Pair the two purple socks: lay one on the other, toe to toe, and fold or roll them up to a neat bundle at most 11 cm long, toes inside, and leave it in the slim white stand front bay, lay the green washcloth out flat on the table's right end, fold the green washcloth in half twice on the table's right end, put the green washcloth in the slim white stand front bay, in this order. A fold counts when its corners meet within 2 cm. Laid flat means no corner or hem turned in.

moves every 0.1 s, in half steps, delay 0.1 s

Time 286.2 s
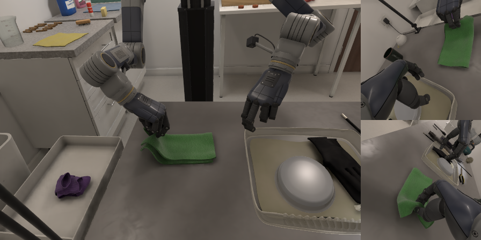C537 R476607383495600500600505491004t513537624i521555626m507555624r490541557l478541551e451576454 L544596375500600500570500571046t515484624i524423626m507423625r490460566l479461559e607564453

R515488501
R504496502
hold
hold
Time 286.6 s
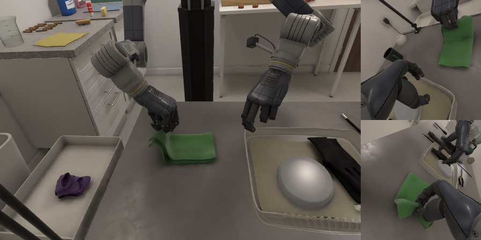C537 R481604383493600500599507491003t513536624i522555625m506555624r490543556l478542551e453575453 L544597375500600500570500571046t515484624i524423626m507423625r490460566l479461559e607564453

hold
R512504502501500503500 L504500497
R533508501501500507500 L511500492500502500500
R561516500501498512500 L520500483500504500500
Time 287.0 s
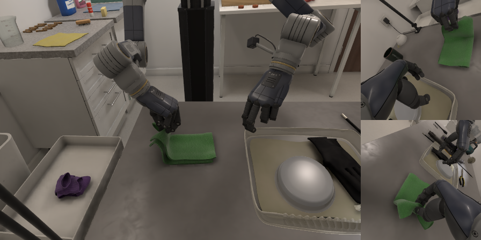C537 R483604383492600501599508491003t513536624i522555625m506555624r490543556l478542551e454575453 L545597374500600500570500571046t515484624i524423626m507423625r490460566l479461559e607564453

R580524499500496513500 L524502479500504500500
R580534499500498509500 L518502482
R566538498500500504500 L511500492500502500500
R540532501 L503498499
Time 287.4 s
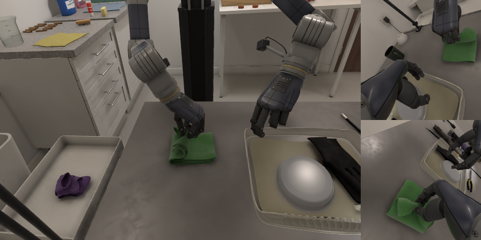C537 R499611382484599502598516493003t513536624i522554625m506554624r490543556l478542551e460573451 L549597370499600500572500570046t515484624i524423626m507423625r490460566l479461559e607563452

R517518502i498482492 L499498502
R504508502498500499500t504524490i500491496m499493496r500499502l500499501
Rt503499499i503509500m500510500r500499504l501499503
Rt503481501i503518501m500516501r501497507l501497506
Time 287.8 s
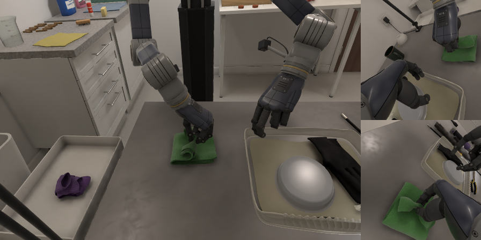C537 R503615382483599501598517493004t513536624i520556625m506555624r490542557l478541551e463573451 L549597370499600500572500569046t515484624i524423626m507423625r490460566l479461559e607562452

Rt502478500i502522500m501522501r500498508l501498507
Rt500479500i501518499m501518501 L499498502
Rt500492499i501508499m500509500r500501503
Rt500499500m500502500r500500501l500500501
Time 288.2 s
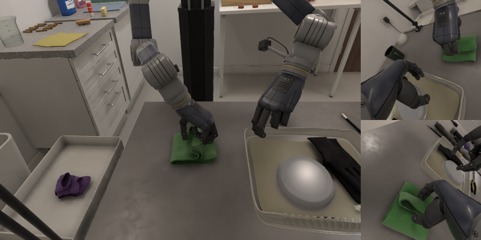C537 R503615381483599501598517493048t515515624i524578625m507578625r490540565l479539559e463573451 L549597370499600500572500569046t515484624i524423626m507423625r490460566l479461559e607562452

Ri500499500
Rm500499500
Rt500499500i500501500m500501500
R505500503499500497500
